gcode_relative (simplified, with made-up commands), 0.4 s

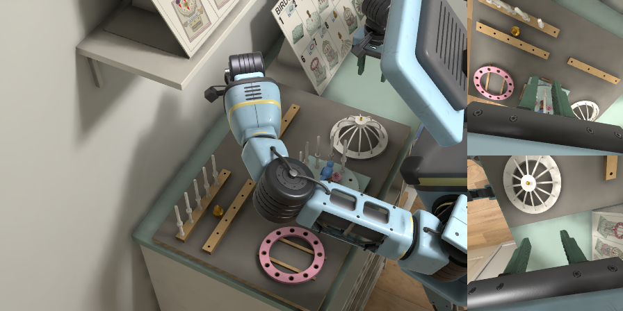R 416 -252 978, 0 0 -100, 100 1 0, 52. L 576 106 1019, -1 0 -100, 17 -99 0, 24. Base. Camera 41 997 2196, 35 -53 -77, -87 -49 -6

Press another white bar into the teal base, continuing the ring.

T2 G91 G1 X68.8 Y39.5 Z-38.6
